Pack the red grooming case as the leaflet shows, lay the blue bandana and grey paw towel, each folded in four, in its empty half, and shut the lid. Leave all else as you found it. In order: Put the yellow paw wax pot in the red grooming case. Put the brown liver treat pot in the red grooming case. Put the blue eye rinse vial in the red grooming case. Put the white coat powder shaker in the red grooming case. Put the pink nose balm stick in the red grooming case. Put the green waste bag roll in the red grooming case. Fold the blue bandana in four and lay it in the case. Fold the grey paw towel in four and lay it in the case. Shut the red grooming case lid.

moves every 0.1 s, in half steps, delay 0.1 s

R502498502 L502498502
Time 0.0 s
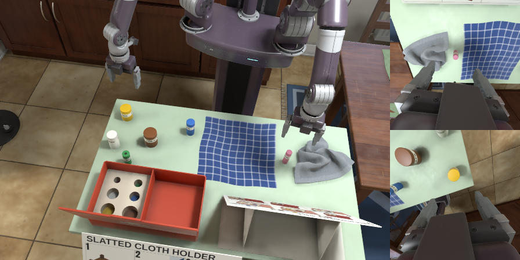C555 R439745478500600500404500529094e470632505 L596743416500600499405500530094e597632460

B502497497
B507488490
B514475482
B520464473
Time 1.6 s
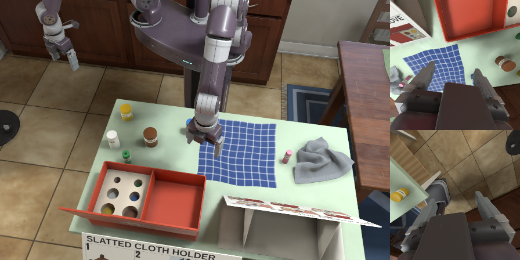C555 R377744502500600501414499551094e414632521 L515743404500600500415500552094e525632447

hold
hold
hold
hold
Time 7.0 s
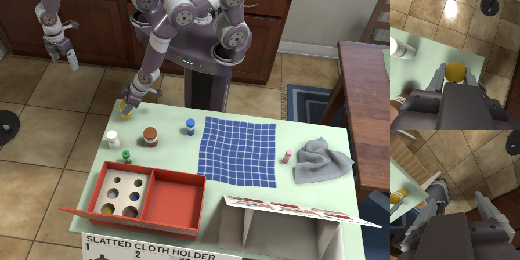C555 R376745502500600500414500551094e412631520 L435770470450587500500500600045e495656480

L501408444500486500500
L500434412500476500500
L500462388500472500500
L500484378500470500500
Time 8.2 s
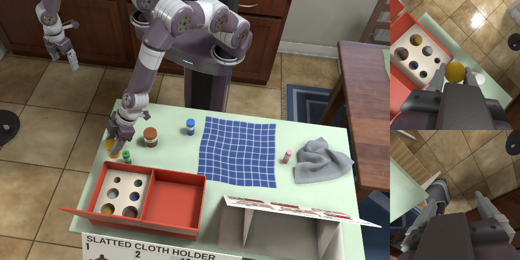C555 R376745502500600500414500551094e412631520 L434752402457587477452499588045e490649445

L501494392498472500500
L504494384498464500500
L504504384498460500500
L505520392498460500500
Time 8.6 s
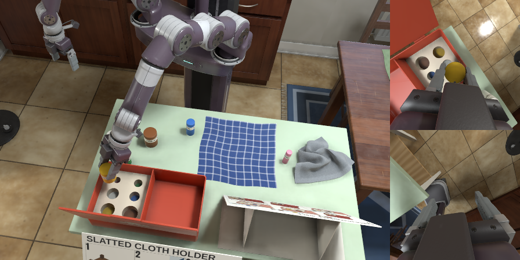C555 R377745502500600500414500551094e412631520 L434752378463587468434499575045e490661437

L504534416496468502500
L504540456496484502500
L503530486
L502512498
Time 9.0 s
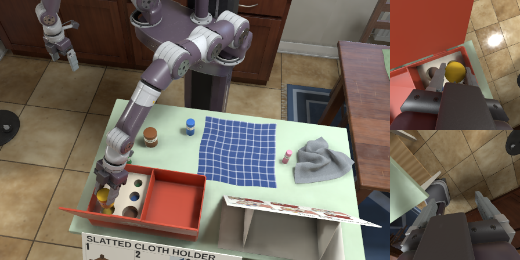C555 R376745502500600501414500551094e412630520 L434761363470587461421500562045e489674432

hold
L502498502
hold
L502502500
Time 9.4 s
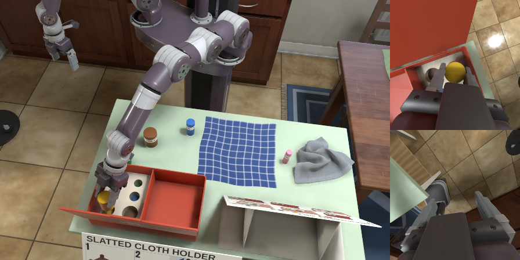C555 R376745502500600500414500551094e412631520 L434762363469587461421500562045e489675432

L500508500
L498516500
L496522498
L496524498
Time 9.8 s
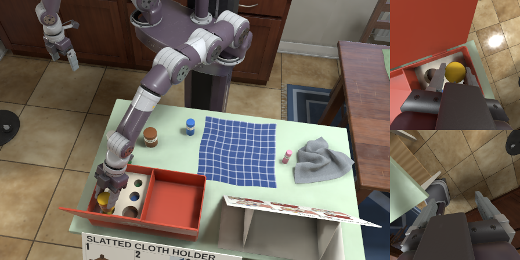C555 R376745502500600500414500551094e412631520 L434764363469587461421500562045e488677432

L498522500
L500520502500500500500
L502520502
L502522500
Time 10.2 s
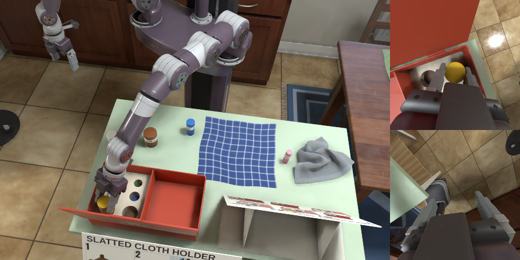C555 R376745502500600501414500551094e412631520 L433770362470587461421500561045e487683432

L504528502
L502528502
L502524502
L502512500
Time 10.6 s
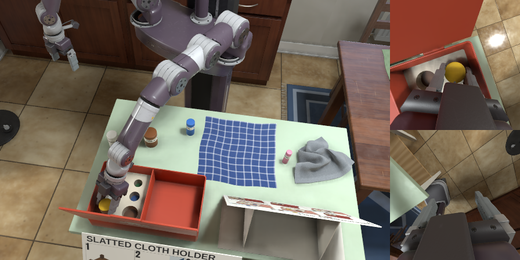C555 R376745502500600500414500551094e412631520 L433776362470587461421500561045e487689431

hold
L504502502
hold
hold
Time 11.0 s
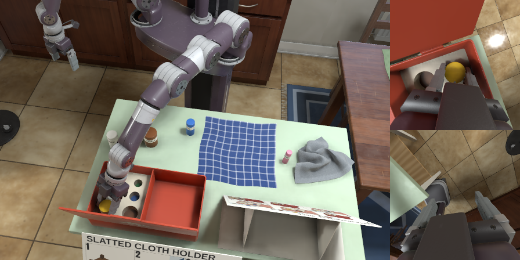C555 R376745502500600500414500551094e412631520 L433777362469587461421500562045e487691431

L504500500502500500510
L504500500502500500508
L502496500
L502490502
